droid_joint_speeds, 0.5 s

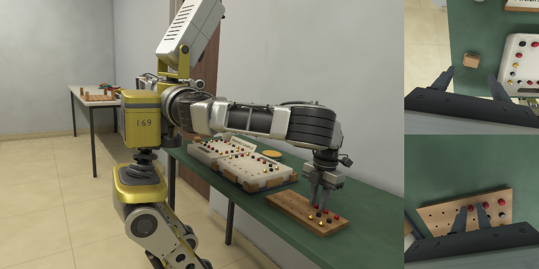R joints 101 64 -117 103 -88 73 -153, 425 -327 22, -1 0 -100, 19 -98 0, 23. L joints 78 99 -75 119 93 -92 21, 303 436 109, 0 0 -100, 0 -100 0, 76. Torso joints 351. Base. Camera -187 -879 429, 35 90 -27, 93 -35 5

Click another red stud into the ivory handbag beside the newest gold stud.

[0.00, 0.00, 0.00, 0.00, 0.00, 0.00, 0.00, 1.00, 0.00, 0.00, 0.00, 0.00, 0.00, 0.00, 0.00, 0.31, 0.000, 0.000, 0.000, 0.000]
